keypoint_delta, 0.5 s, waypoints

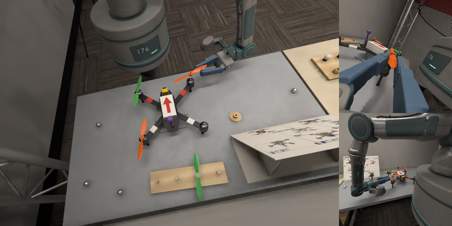R 62 555 497, -89 -5 -45, -44 -14 89, 17. Base. Camera 684, -11 89 45, 99 12 0

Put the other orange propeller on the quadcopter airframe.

R500510499498498503502500496 B500500500
